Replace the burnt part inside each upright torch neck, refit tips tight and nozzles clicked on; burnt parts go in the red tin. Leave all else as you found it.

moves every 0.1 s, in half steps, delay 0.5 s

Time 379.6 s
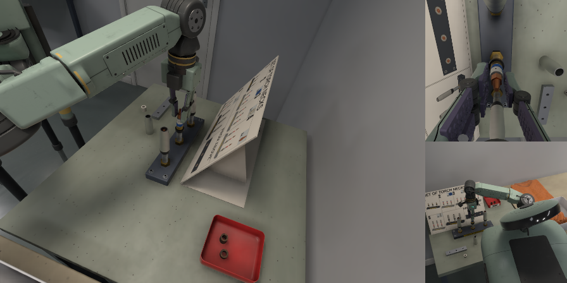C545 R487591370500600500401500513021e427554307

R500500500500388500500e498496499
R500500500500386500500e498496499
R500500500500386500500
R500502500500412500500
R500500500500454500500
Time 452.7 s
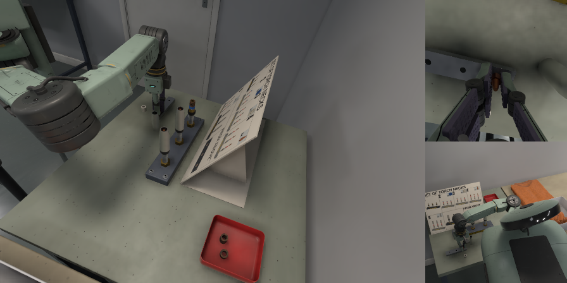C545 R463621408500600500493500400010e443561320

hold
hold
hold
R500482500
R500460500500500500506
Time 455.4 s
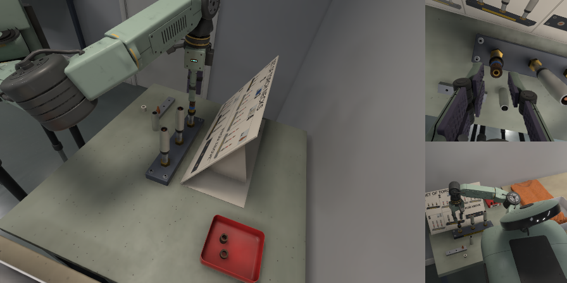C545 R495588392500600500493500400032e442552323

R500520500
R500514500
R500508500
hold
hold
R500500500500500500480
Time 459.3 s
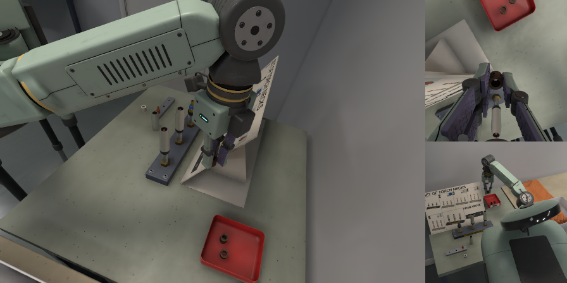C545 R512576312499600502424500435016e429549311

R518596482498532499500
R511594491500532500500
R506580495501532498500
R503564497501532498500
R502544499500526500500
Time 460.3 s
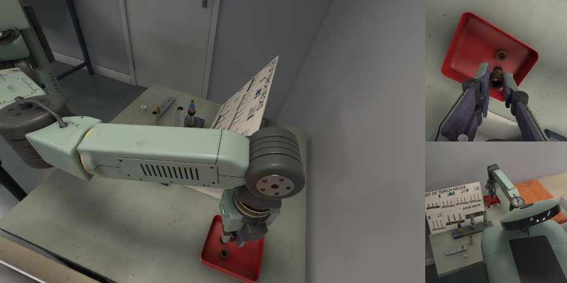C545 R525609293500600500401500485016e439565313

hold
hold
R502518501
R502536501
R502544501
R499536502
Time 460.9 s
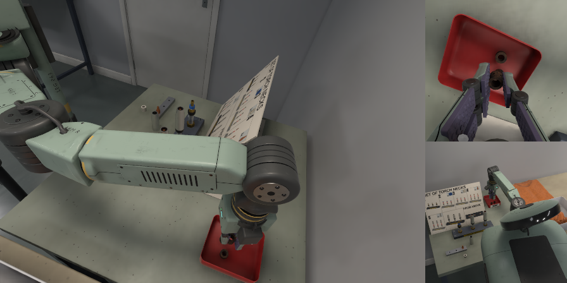C545 R525611293500600500401500489016e438566313

R499530502
R500528500
R500534500
R499536502
R499536502499500502500
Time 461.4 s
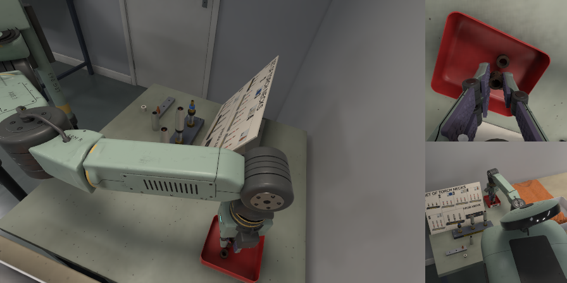C545 R525618293500600500401500489016e437570311

hold
hold
hold
hold
R499518502
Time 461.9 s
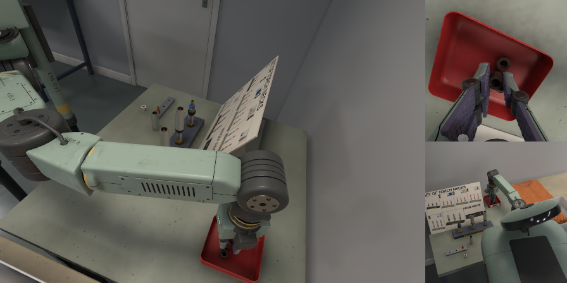C545 R525619293501600500401501490016e437570310

R499504502501500502510
R499502502
hold
hold
R500502500
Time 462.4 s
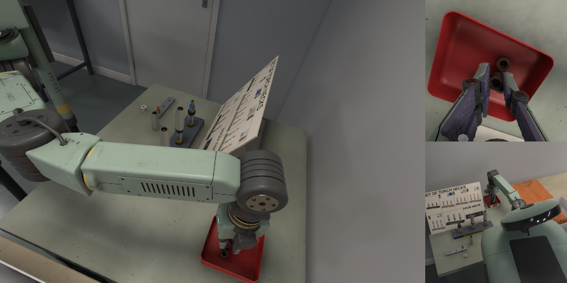C545 R525619293501600500401501490016e437570311

hold
hold
hold
hold
R498482499
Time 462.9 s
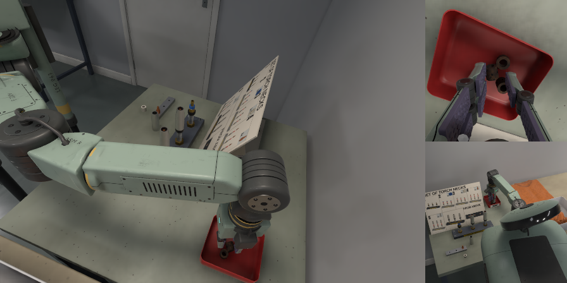C545 R525619294500600500401500490026e437570311

R494462500500500500508
R475448507500498500500
R450454514500494500500
R422468523500490500500
R403482532500488500500
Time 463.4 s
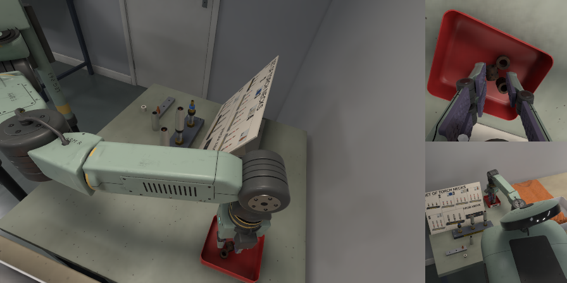C545 R525617294500600500401500490026e437570311

R393492539502488501500
R393494544502486501500
R396496549501486502500
R401496554501486502500
R401494561503488503500
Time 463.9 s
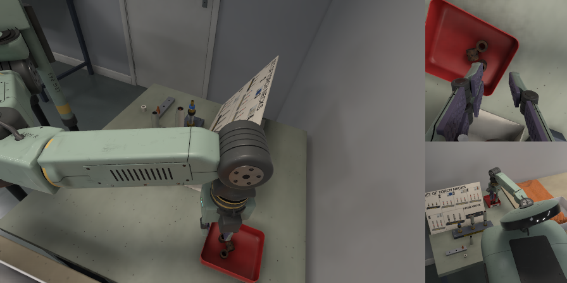C545 R511608298501600499401501484034e422565300

R407494562503488503500e424468488
R409498569501486502500e429462494
R413498575501486502500e441478495
R419500583504488501500e455490497
R427500587504488501500e467494499
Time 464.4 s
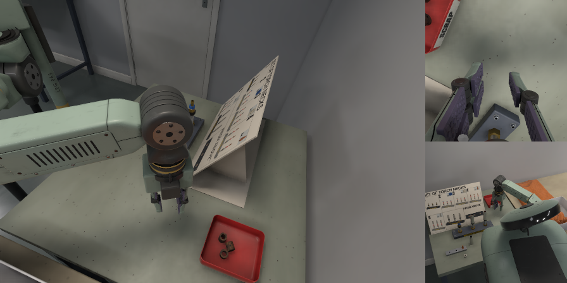C545 R485607311501600499404501473034e398564290

R433500593501486502500
R438500597501486502500
R447500601501488502500
R455500604502488501500
R462500608502486501500e557496511
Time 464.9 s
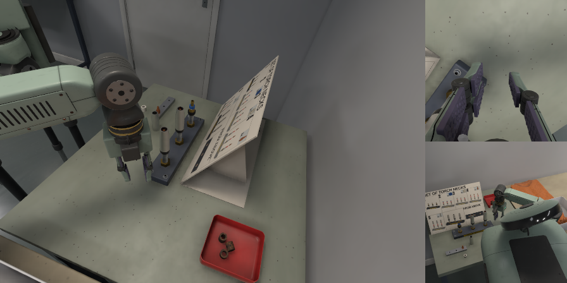C545 R463607331501600499408501462034e383558289

R468500609502486501500
R476500612501486502500
R481500613501486502500
R489500616502486501500e604478545
R495500615504488501500e622502554
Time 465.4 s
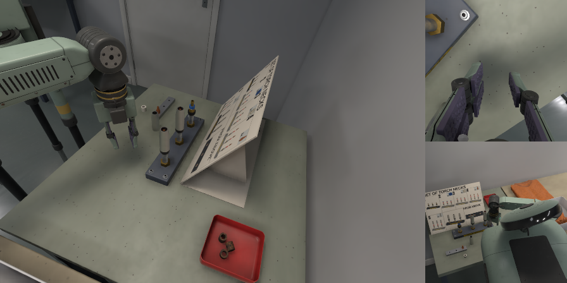C545 R450607356501600499413500451034e389555291

R500500613504488501500e626516562
R504502614502486501500e619504577
R507504604502486501500e608514580
R507508590502488501500e589518572
R507520567502488499500e564518558
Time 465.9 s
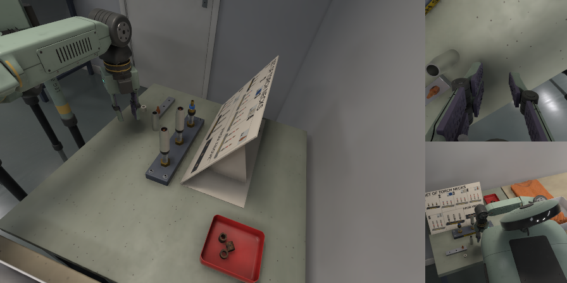C545 R446607385500600499419500441034e414549301

R507530546501488498500
R505530526502488499500
R502524513502490501500
R499512502
R500504500
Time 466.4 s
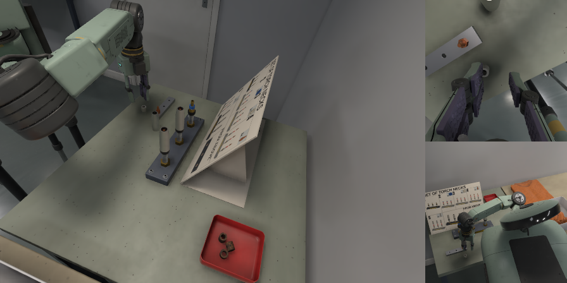C545 R448610410500600499427500432034e440552320

hold
hold
hold
R500516500
R501530498
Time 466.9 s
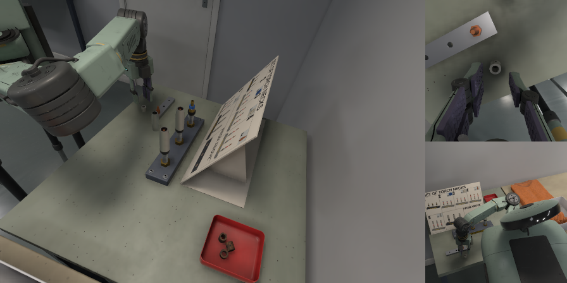C545 R448614413500600500431500428034e443555323

R502534499
R502532499
R500526500
R500522500
R500516500
R500512500
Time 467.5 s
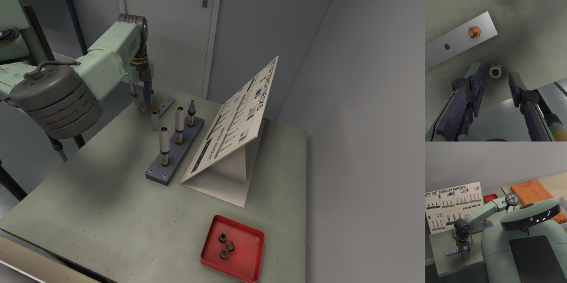C545 R449618413500600500431500428034e444557322

hold
hold
R500500500500500500477
hold
hold
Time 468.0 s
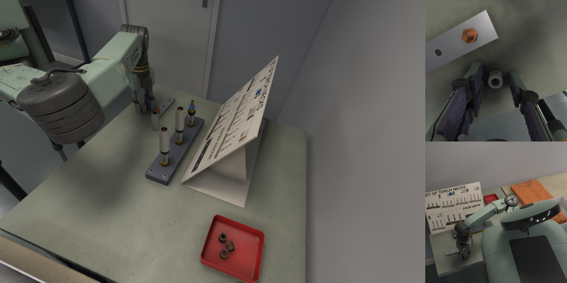C545 R449624413500600500431500428034e445559322

hold
hold
hold
hold
hold
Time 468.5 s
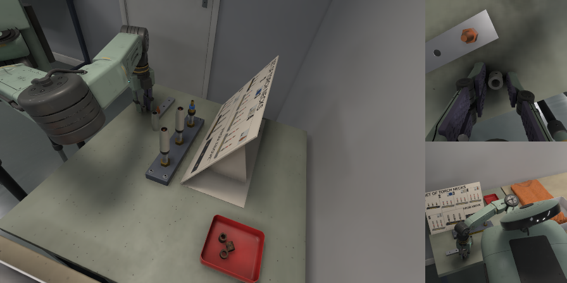C545 R449624413500600500431500428016e445559322

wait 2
R500482500
R504460499
R514440494
R529428488
R550426477500492500500
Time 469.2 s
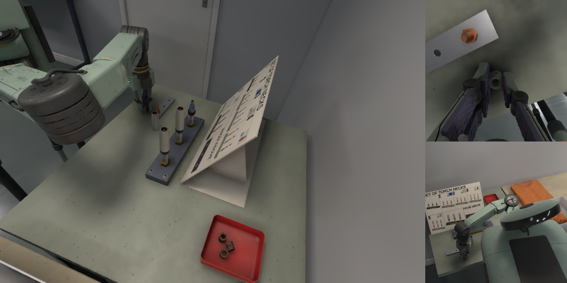C545 R449624413500600500431500428016e445559322

R567432472500482500500
R575436466498472499500
R577438464498466499500
R581438465499462498500
R579440467499466498500
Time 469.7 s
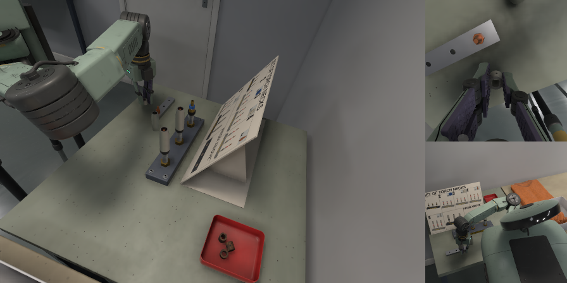C545 R453611411500600500431500428016e441554321

R579440465498478499500
R577442466498488499500
R569448470501482498500e497466516
R562456472501470498500e495464515
R553470476499464498500
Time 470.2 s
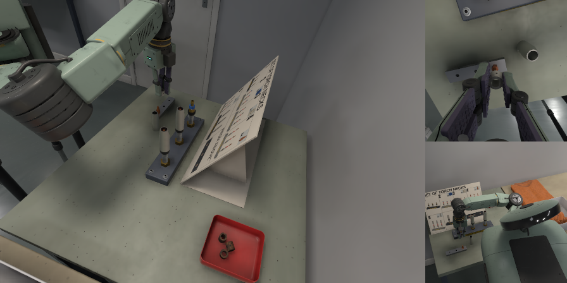C545 R472594402500600501453500412016e441555320

R545486482499464498500
R528504489499468498500
R514512494500476500500
R504512499500486500500
hold
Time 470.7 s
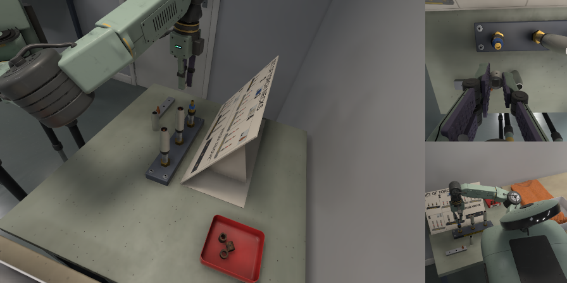C545 R491580394500600501476500403016e442549324

hold
hold
R499510498
R499522498
R498530499e495506490
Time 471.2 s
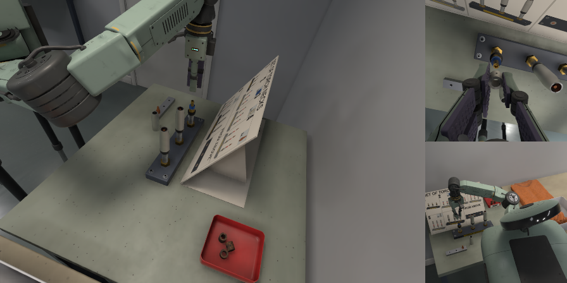C545 R495581392500600500493500400016e444552325

R500528500e492496491
R500524500e492492493
R500520500e493492496
R500516500e495496496
R500510500
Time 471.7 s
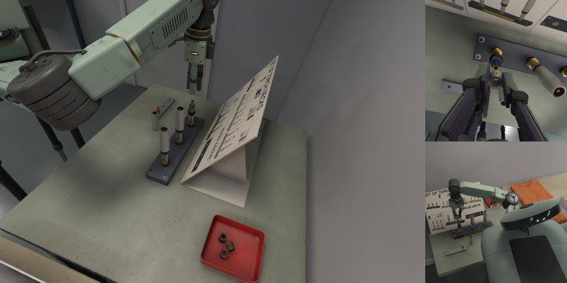C545 R495585392500600500493500400016e443553324

R500510500
R500510500
R500508500
R500506500
R500506500
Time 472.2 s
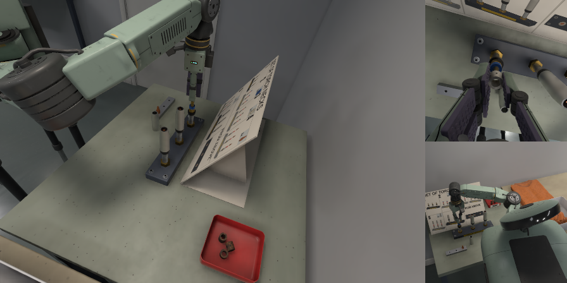C545 R495590392500600500493500400016e442552323

R500506500
hold
hold
hold
R500510500
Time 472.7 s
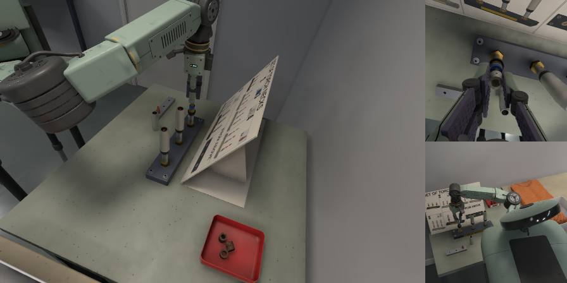C545 R495592392500600500493500400016e442553322

R500518500
R500520500
R500512500
R500506500
hold
hold
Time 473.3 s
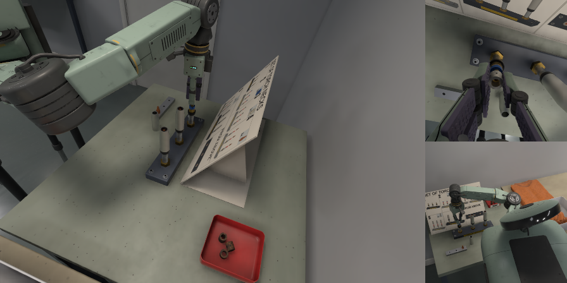C545 R495595392500600500493500400016e442554322

R500502500500500500512
hold
hold
hold
hold
hold
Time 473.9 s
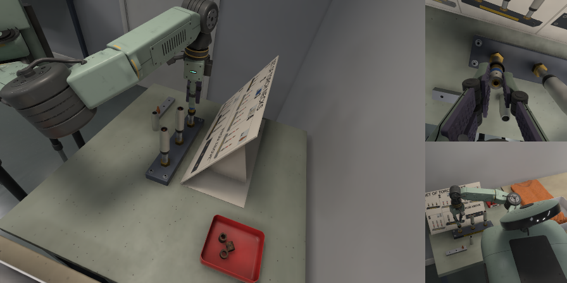C545 R495596392500600500493500400016e442555321

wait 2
R500482500
R498464499
R490454505
R480456511
R464478516
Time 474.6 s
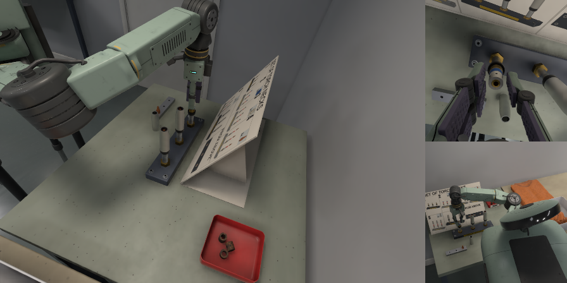C545 R495596392500600500493500400028e442555321

R449502525
R434528533
R424542540
R422550540
R425550536
